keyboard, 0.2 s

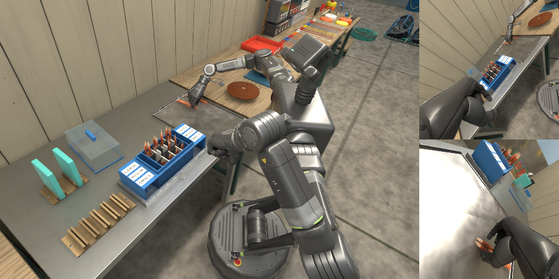R -23 869 1234, -18 98 10, -50 0 -86, 16, tips 15 25 124, 15 69 125, 6 43 75, -10 40 66, -21 39 59. L 85 517 476, 0 100 0, 57 0 -82, 9, tips 15 -30 124, 16 -65 126, 6 -43 74, -10 -40 66, -21 -40 59. Base. Camera 1753, 5 68 73, 100 -7 0

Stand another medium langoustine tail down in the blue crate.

R> d1 f9 e1
